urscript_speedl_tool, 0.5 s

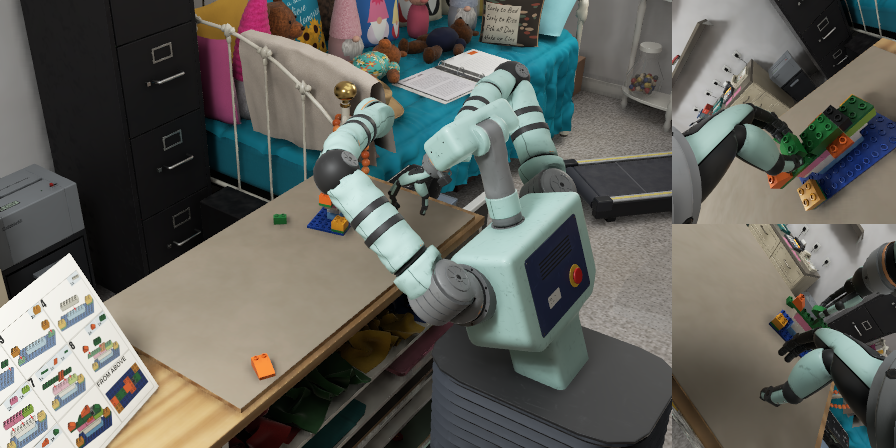R 164 996 1676, 0 100 0, -92 1 39, 50, tips 13 8 104, 20 70 105, 5 71 105. L -4 963 1768, -1 100 0, 91 0 -41, 27, tips 13 -20 104, 20 -59 105, 6 -59 105. Base. Camera 1092, 0 53 85, 100 1 0

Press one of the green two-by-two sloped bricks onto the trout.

speedl(in_tool([0.000, 0.000, 0.000, 0.00, 0.00, 0.00]), a=5) # right
rq_move(96) # right
set_thumb([0.000, 0.000, 0.000]) # right
set_index([0.000, 0.000, 0.000]) # right
set_middle([0.000, 0.000, 0.000]) # right
speedl(in_tool([0.002, 0.001, 0.027, -0.04, 0.00, -0.02]), a=5) # left
rq_move(216) # left
set_thumb([0.000, 0.000, 0.000]) # left
set_index([0.000, 0.000, 0.000]) # left
set_middle([0.000, 0.000, 0.000]) # left
set_base([0.000, 0.000, 0.000])
